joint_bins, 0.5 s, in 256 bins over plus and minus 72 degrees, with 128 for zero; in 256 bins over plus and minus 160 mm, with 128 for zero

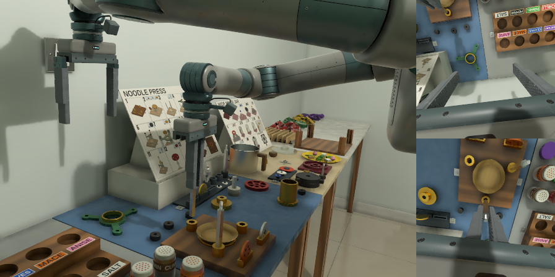R joints 74 5 -85 92 74 -95 89, 542 94 150, 0 0 -100, 4 100 0, 13. L joints 97 28 -92 66 -85 93 -144, 753 227 312, 0 0 -100, 4 100 0, 128. Torso joints 790. Base. Camera 151 808 449, 44 -87 -22, -89 -46 5

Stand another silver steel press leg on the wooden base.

126 128 127 127 126 129 127 1 128 128 128 128 128 128 128 255 128 128 128 128
